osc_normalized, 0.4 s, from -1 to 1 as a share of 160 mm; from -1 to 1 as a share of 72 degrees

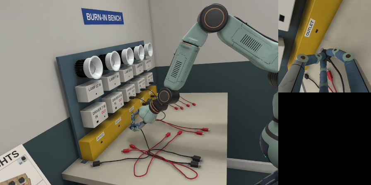R 614 108 872, 77 -3 -63, -63 5 -77, 8, tips 0 -5 142, 15 4 145, -14 4 146. Base. Camera 180 926 1298, 41 -87 -27, -91 -39 -13

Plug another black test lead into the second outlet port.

[0.243, -0.181, -0.084, -0.006, -0.015, 0.024, 0.82, 0.000, 0.000, 0.000, 0.000, 0.000, 0.000, 0.000, 0.000, 0.000, 0.000, 0.000, 0.000]
